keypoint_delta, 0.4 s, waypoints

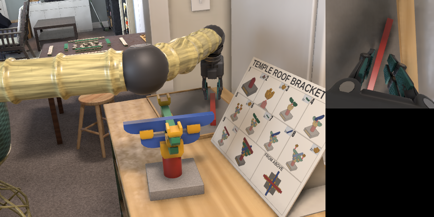R 153 472 1296, 2 95 30, 99 1 -12, 34. Camera 560, -3 38 93, 100 7 0

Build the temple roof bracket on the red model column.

R499553498503500502503498501
